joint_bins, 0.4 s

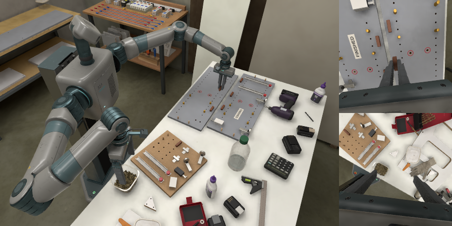R joints 104 71 -71 123 -68 114 -133, 425 -398 1165, 0 0 -100, 18 -98 0, 122. L joints 97 53 -111 72 99 -77 -88, 679 492 919, -1 0 -100, -96 27 1, 13. Torso joints 710. Base. Camera 750 -828 1971, -23 67 -71, 95 30 -2

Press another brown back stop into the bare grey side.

128 128 128 128 128 128 128 243 107 123 133 105 128 141 114 0 128 128 128 128
